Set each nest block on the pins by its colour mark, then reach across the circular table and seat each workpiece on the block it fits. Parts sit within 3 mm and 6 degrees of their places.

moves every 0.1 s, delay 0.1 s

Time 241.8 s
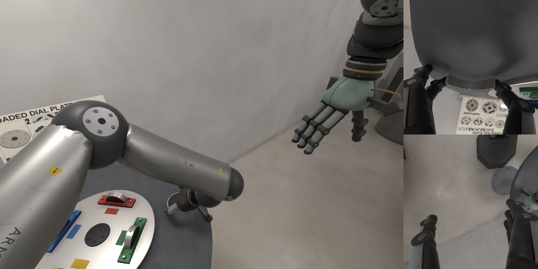C533 R576559338500600499402500482126t500425645i523574647m500574647r477574647e602487266 L478639352454577544434503425077t500549645i523422645m500454646r477422645e460535303

L500500499t500493500m500512500
L499502499500500501500t500495500i500499500m500509500r500499499
L499502499t500496500i500496499m500507500r500496498
L499502499i500494497m500507500r500494497
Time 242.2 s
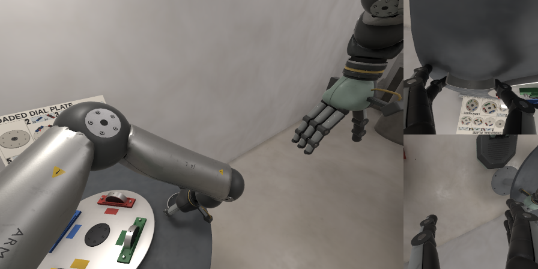C533 R576559338500600499402500482126t500425645i523574647m500574647r477574647e602487266 L478640352453576544434503425078t500549645i523421644m500454647r477421644e461536303

L499502499t500497500i500493496m500506500r500492496
L499503498i500493496m500505500r500492496
L499503499i500493496r500493496
L499503499t500497500i500494497m500504500r500494496
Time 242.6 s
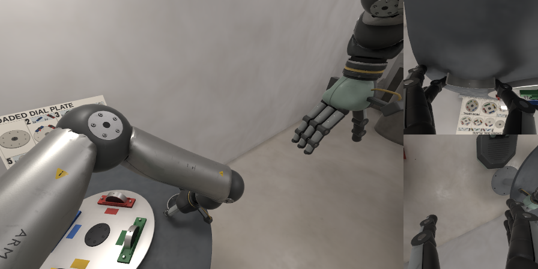C533 R576559338500600500402500482126t500425645i523574647m500574647r477574647e601487267 L478641352453576545434503425078t500550645i523412640m500454647r477412640e461537304

L500503499i500495497r500495497
L500504499i500496498r500496497
L499499498i500497498r500497498
L499498498
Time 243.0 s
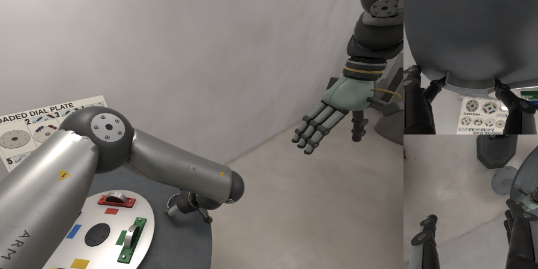C533 R576559338500600500402500482126t500425645i523574647m500574647r477574647e601487267 L478641352453576544434502425079t500550645i523406636m500453647r477407637e461537304

Li500499499r500498499
hold
hold
hold
Lt500499500m500502500
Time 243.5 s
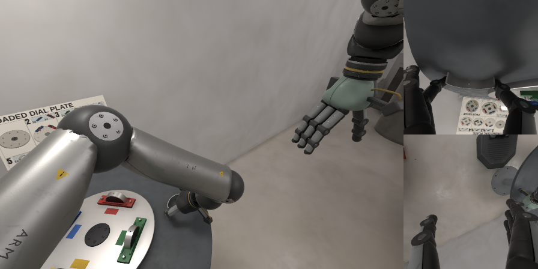C533 R576559338500600499402500482126t500425645i523574647m500574647r477574647e601487266 L478641352453576544434503425079t500550645i523405635m500453647r477405635e461537304

L500500499t500499500m500500501
Lt500501500m500499500
hold
Lt500502500m500499500
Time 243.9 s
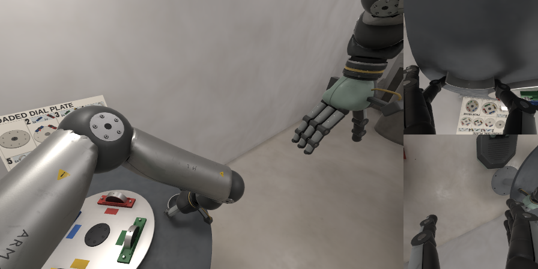C533 R576559338500600499402500482126t500425645i523574647m500574647r477574647e601487266 L478641352453576544434503425081t500550645i523405635m500451647r477405636e461537304

Lt500502500m500499500
Lt500506500m500495500
Lt500509500i500496497m500493500r500496497
Lt500510500i500494496r500494495
Lt500504500i500494495r500494495
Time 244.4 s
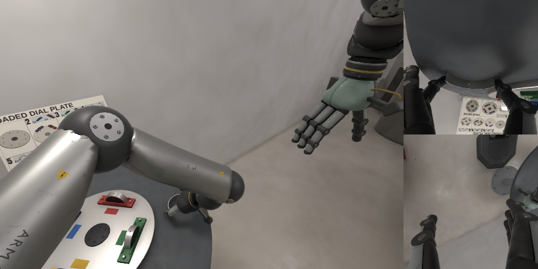C533 R576559338500600499402500482126t500425645i523574647m500574647r477574647e601487266 L478641352453576544434503425092t500556645i523403634m500446647r477404634e461537304

Lt500500499r500496496
Lt500498500i500497497r500497498
hold
L499499499i500496496
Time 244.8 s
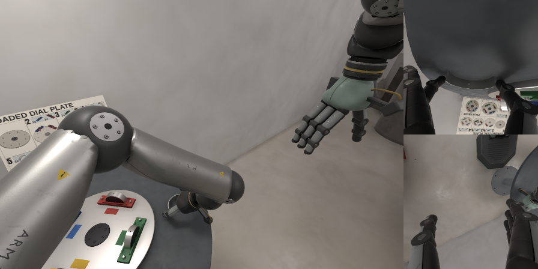C533 R576559338500600499402500482126t500425645i523574647m500574647r477574647e601487266 L478641352453576544434503425096t500558645i523400632m500444647r477397629e461537304

L499498499
L499496499i500496496
L500489498i500496496
L501480496i500496496
L502473495498500497500
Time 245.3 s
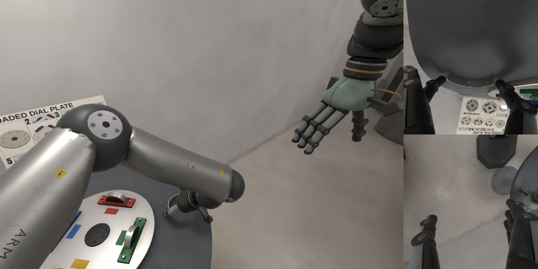C533 R576559338500600499402500482126t500425645i523574647m500574647r477574647e601487266 L478638352453576544434503425095t500558645i523401632m500444647r477398629e460534303

L502469496493500493500e478472495
L498471500486501486500e465467494
L493477503479501478500e444476496
L490482505477501475500t500499500i500496497m500501500e439491498
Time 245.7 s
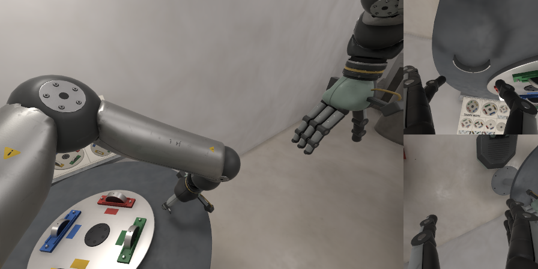C533 R576560338500600500402500482126t500425645i523574647m500574647r477574647e601487267 L478626351470591528433501425095t500558645i523401632m500444647r477398629e444522301

L491486506478501476500t500498500i500498498m500503500r500502501
L494489504482500481500t500499500i500497497m500500499r500500499
L497492501488500487500t500498500i500499499m500502500r500501500
L499495499493500492500t500499500i500498498m500499500r500498499
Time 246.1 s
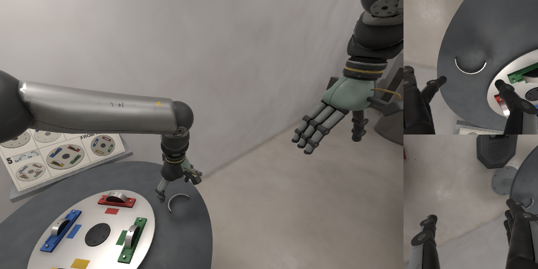C533 R576559338500600499402500482126t500425645i523574647m500574647r477574647e602487266 L477621353496600504433500425093t500557645i523399630m500446647r477399630e429523300

Lr500499500
L499499499r500499500
hold
hold
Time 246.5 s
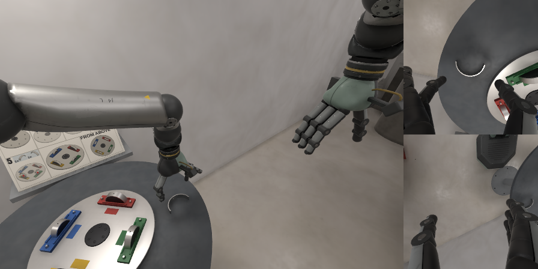C533 R576559338500600500402500482126t500425645i523574647m500574647r477574647e602487266 L477621353500600500433500425093t500556645i523398629m500445647r477397629e427524301

hold
hold
L499500498
hold
hold
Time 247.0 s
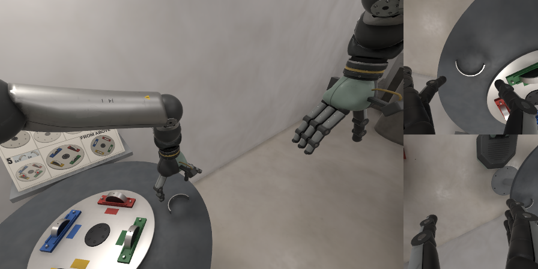C533 R576559338500600499402500482126t500425645i523574647m500574647r477574647e602487266 L477621353500600500433500425093t500556645i523397629m500445647r477398630e427524301

L499499499
hold
L499500499499500499500
L498504499495501495500
L497508501491501491500
L496514503486502486500
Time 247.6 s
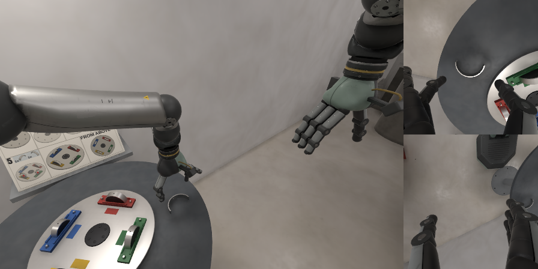C533 R576559338500600500402500482126t500425645i523574647m500574647r477574647e602487266 L476622353505600495433500426093t500556645i523397629m500445647r477398630e425527302

L496518504482503482500
L495521505480503479500
L496520505480502479500
L499520503483502482500
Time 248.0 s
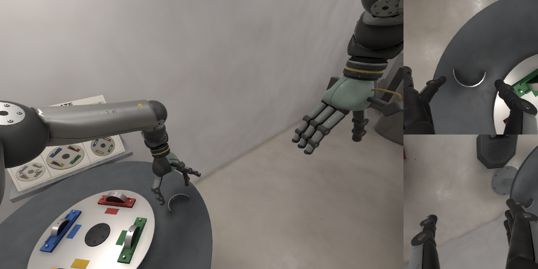C533 R576559338500600500402500482126t500425645i523574647m500574647r477574647e602487266 L476630354531589468430498429093t500556645i523397629m500445647r477398630e432543307

L502520499489501487500
L503520495493501492500
L502517494497500496500
L501511495t500497500m500503500
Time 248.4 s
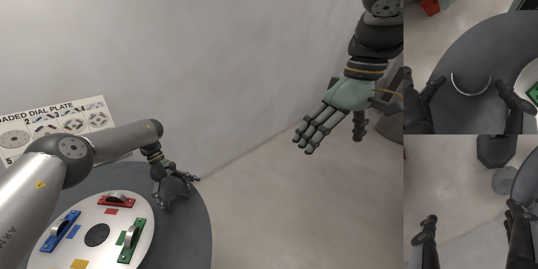C533 R576559338500600499402500482126t500425645i523574647m500574647r477574647e602487266 L477639354544577453428499430093t500556645i523397629m500445647r477398630e439555308

Lt500495500m500504500
L500501498m500505500
Lm500505500
Lt500498500m500505500
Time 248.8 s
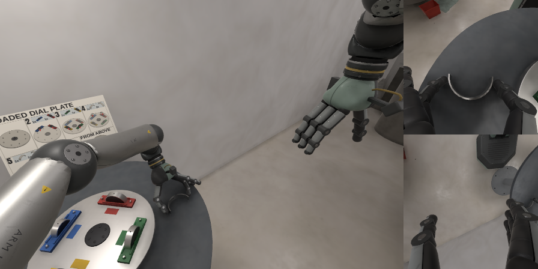C533 R576559338500600499402500482126t500425645i523574647m500574647r477574647e602487266 L477641354545576454429500430084t500552645i523397629m500450647r477398630e438556308

Lt500498500m500505500
Lt500497500m500505500
Lm500500499
Lt500498500i500501501m500504500
Lt500494500i500504503m500510500r500502501
Lt500491500i500506505m500517499r500505504
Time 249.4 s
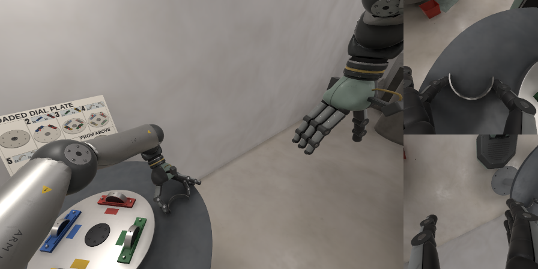C533 R576559338500600499402500482126t500425645i523574647m500574647r477574647e602487266 L477641354545577454429500430079t500551645i523399630m500454646r477399631e438556308

Li500506505r500508506
Lt500488500i500506505m500516499r500506505
Lt500487500i500506505m500516499r500504503
Li500507505r500503502
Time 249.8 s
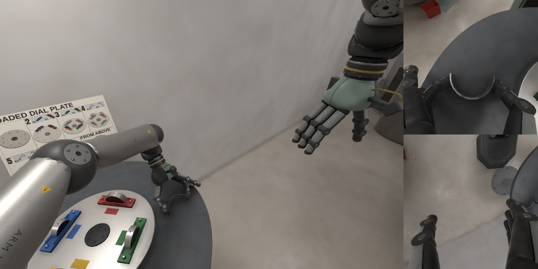C533 R576559338500600499402500482126t500425645i523574647m500574647r477574647e602487266 L477641354545577454429500430077t500550645i523406636m500455647r477407637e438555308

L499499497i500507504
L500498496i500507504
L500493496i500507504m500517498r500504503
L499487497i500507504r500505503
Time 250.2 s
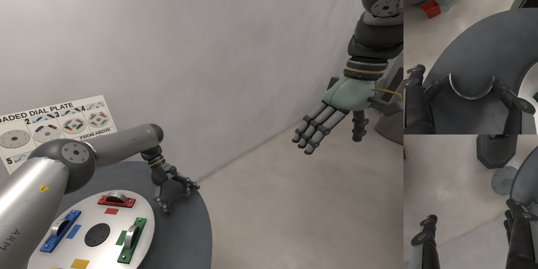C533 R576559338500600499402500482126t500425645i523574647m500574647r477574647e602487266 L477640353545577454429500430077t500550645i523414641m500455647r477410639e437554308

L499485498503500502500i500507504r500503502
L500486497508500505500
L501489495514501509500i500504502r500502501e470476494
L501494495520503513500
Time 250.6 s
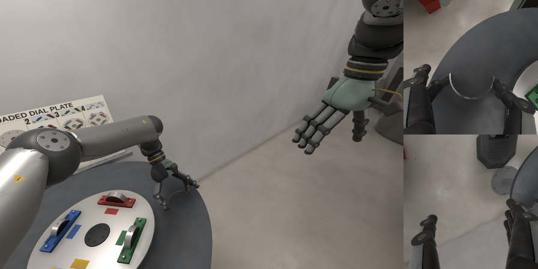C533 R576559338500600499402500482126t500425645i523574647m500574647r477574647e602487266 L477635353538585463428503430077t500550645i523421645m500455647r477413641e429546307

L502496495524503516500
L502497495526503517500r500502501
L503497495527504518500
L503498495527504518500t500493499m500509499r500502501
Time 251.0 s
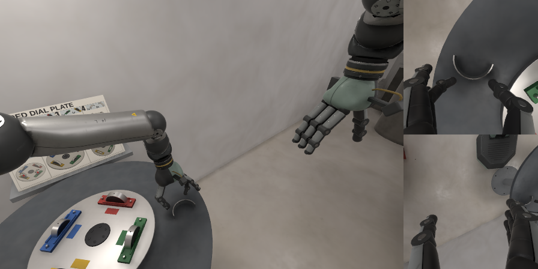C533 R576559338500600499402500482126t500425645i523574647m500574647r477574647e602487266 L478634352514599497423509437052t500540645i523422645m500470645r477416643e419537303

L503499495526504518500t500495500m500505500r500502501e516479498
L503500496523503517500t500514500i500476484m500499502r500481486
L501499497513501510500t500511500m500501502
Lt500506500i500480486m500502502r500484488
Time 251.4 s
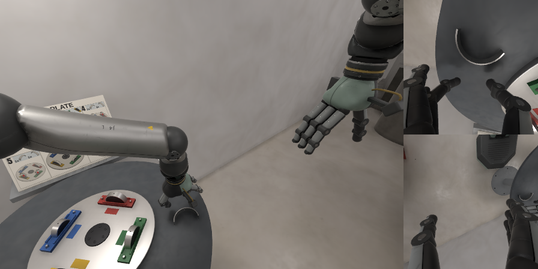C533 R576559338500600499402500482126t500425645i523574647m500574647r477574647e601487267 L479634352493596528418510443055t500545645i523405635m500472646r477404634e425530303

L497500500500500500500t500497499m500504500
Lt500495500m500505500
Lt500495500m500506500
Lt500495500m500505500
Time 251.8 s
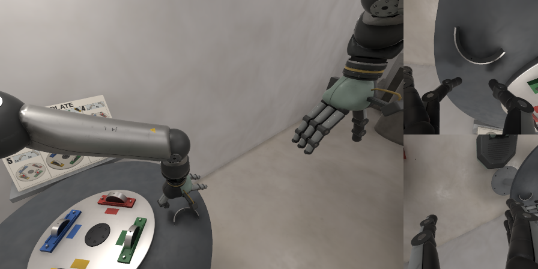C533 R576559338500600499402500482126t500425645i523574647m500574647r477574647e602487266 L479634352493596528418510443048t500543645i523398629m500477647r477398629e425530303

Lt500495500m500505500
Lt500495500m500505500
Lt500495500m500505500
Lt500495500m500505500
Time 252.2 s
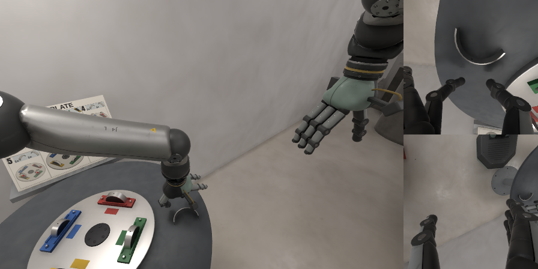C533 R576559338500600499402500482126t500425645i523574647m500574647r477574647e602487266 L478634352493596528418510443035t500537645i523398629m500484647r477398629e425530303

Lt500495500m500505500
Lt500495500m500505500
Lt500495500m500505500
Lt500495500m500506500
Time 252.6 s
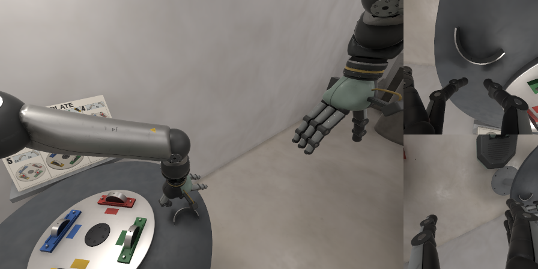C533 R576559338500600499402500482126t500425645i523574647m500574647r477574647e602487266 L478634352493596527418510443025t500532645i523398629m500489647r477398629e425530303

Lt500495500m500506500
Lt500495500m500506500
Lt500495500
Lt500495500
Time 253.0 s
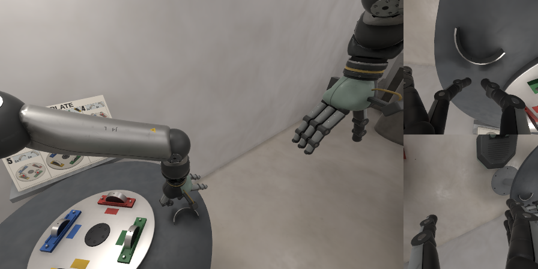C533 R576559338500600499402500482126t500425645i523574647m500574647r477574647e602487266 L478634352493596527418510443013t500527645i523398629m500495647r477398629e425530303

Lt500495500
Lt500495500
Lt500495500
Lt500495500
